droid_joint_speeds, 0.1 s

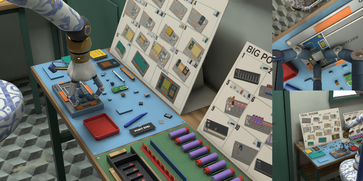R joints -111 -39 -115 128 -51 47 1, 400 -90 31, 0 1 -100, 87 49 0, 28, tips 0 -22 132, 19 11 133, -19 11 133. Torso joints 479. Base. Camera 40 -1073 717, 42 74 -53, 87 -49 0

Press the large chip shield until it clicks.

[0.10, 0.06, 0.14, -0.02, 0.12, 0.09, -0.08, 0.80, 0.000, 0.000, 0.000, 0.000, 0.000, 0.000, 0.000, 0.000, 0.000, 0.000, 0.000, 0.000, 0.00]
